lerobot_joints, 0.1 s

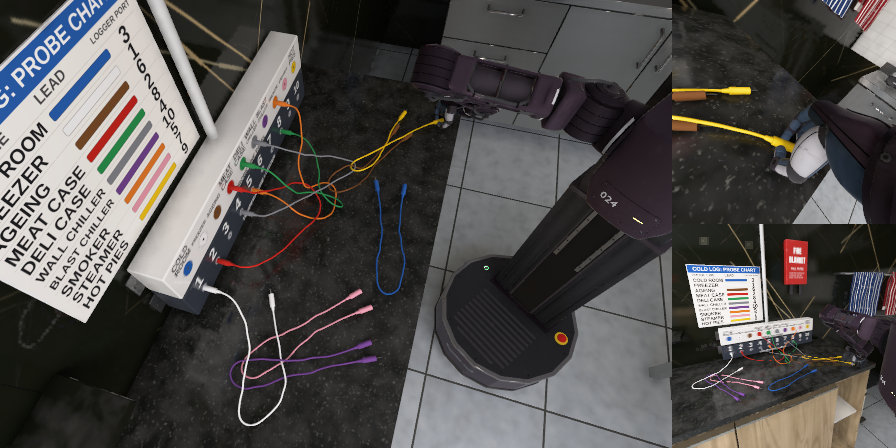R joints 103 53 128 134 -14 -68 -96, 63 -511 -2, 28 -14 -95, -44 -90 0, 3, tips 15 28 90, 15 47 91, 5 38 52, -9 36 47, -18 36 43. Torso joints 737. Base. Camera 802 0 903, -28 -41 -87, -79 61 -3
{"j1.pos": 102.9, "j2.pos": 52.6, "j3.pos": 127.8, "j4.pos": 134.1, "j5.pos": -14.4, "j6.pos": -68.4, "j7.pos": -95.9, "grip.pos": 3, "thumb_x.pos": 15.2, "thumb_y.pos": 27.7, "thumb_z.pos": 90.4, "index_x.pos": 15.4, "index_y.pos": 47.3, "index_z.pos": 91.4, "middle_x.pos": 5.1, "middle_y.pos": 38.3, "middle_z.pos": 52.5, "ring_x.pos": -8.9, "ring_y.pos": 35.8, "ring_z.pos": 46.7, "little_x.pos": -18.4, "little_y.pos": 35.5, "little_z.pos": 42.8, "t1.pos": 737.0, "forward.pos": 0.0, "left.pos": 0.0, "turn_left.pos": 0.0}

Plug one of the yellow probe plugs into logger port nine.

{"j1.pos": 102.9, "j2.pos": 52.7, "j3.pos": 127.8, "j4.pos": 134.1, "j5.pos": -14.4, "j6.pos": -68.4, "j7.pos": -95.9, "grip.pos": 0, "thumb_x.pos": 15.7, "thumb_y.pos": 30.7, "thumb_z.pos": 89.4, "index_x.pos": 15.9, "index_y.pos": 44.8, "index_z.pos": 90.4, "middle_x.pos": 5.1, "middle_y.pos": 38.0, "middle_z.pos": 52.8, "ring_x.pos": -9.0, "ring_y.pos": 36.0, "ring_z.pos": 46.4, "little_x.pos": -18.0, "little_y.pos": 35.1, "little_z.pos": 42.9, "t1.pos": 737.0, "forward.pos": 0.0, "left.pos": 0.0, "turn_left.pos": 0.0}
